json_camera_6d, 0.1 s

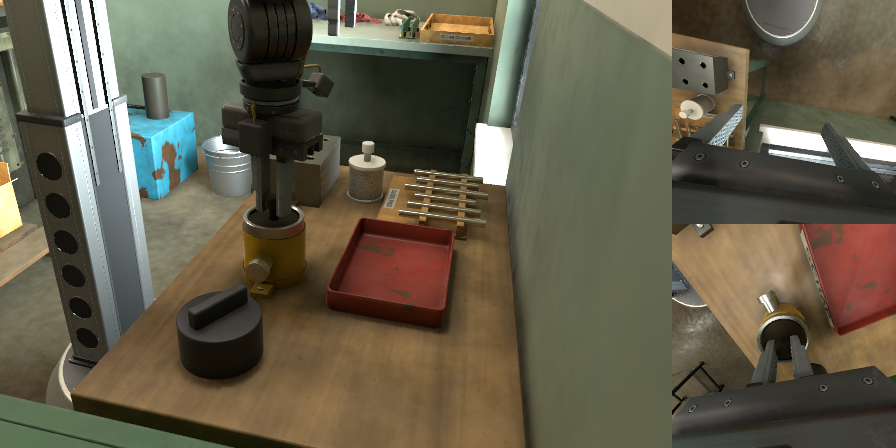R -77 -26 688, -3 88 47, 89 24 -39, 19. L 12 -389 1082, -4 88 47, 27 -44 85, 110. Camera 403, 4 -88 -47
{"right": {"position": [-0.077, -0.026, 0.688], "rotation": [0.453, -0.405, 0.794, 0.891, 0.239, -0.386], "gripper": 0.019}, "left": {"position": [0.012, -0.389, 1.082], "rotation": [-0.961, -0.159, 0.226, 0.274, -0.441, 0.855], "gripper": 0.110}}

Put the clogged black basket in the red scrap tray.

{"right": {"position": [-0.077, -0.031, 0.685], "rotation": [0.453, -0.406, 0.794, 0.891, 0.239, -0.386], "gripper": 0.008}, "left": {"position": [0.012, -0.389, 1.082], "rotation": [-0.961, -0.159, 0.226, 0.274, -0.440, 0.855], "gripper": 0.110}}
